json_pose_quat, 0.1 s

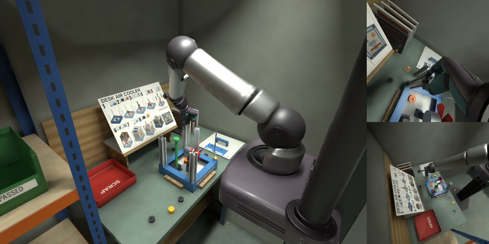R 573 -258 217, 3 3 -100, -8 -100 -4, 4, tips 16 31 124, 17 55 125, 7 45 63, -10 43 56, -22 42 51. Base. Camera -20 521 735, 55 -70 -46, -78 -63 1
{"arm": {"position": [0.573, -0.258, 0.217], "rotation": [0.018, -0.999, 0.041, -0.016], "gripper": 0.004, "thumb": [0.016, 0.031, 0.124], "index": [0.017, 0.055, 0.125], "middle": [0.007, 0.045, 0.063], "ring": [-0.010, 0.043, 0.056], "little": [-0.022, 0.042, 0.051]}, "base": [0.000, 0.000, 0.000]}

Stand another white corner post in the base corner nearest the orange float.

{"arm": {"position": [0.572, -0.258, 0.214], "rotation": [0.019, -0.999, 0.041, -0.015], "gripper": 0.008, "thumb": [0.016, 0.028, 0.124], "index": [0.016, 0.059, 0.126]}}
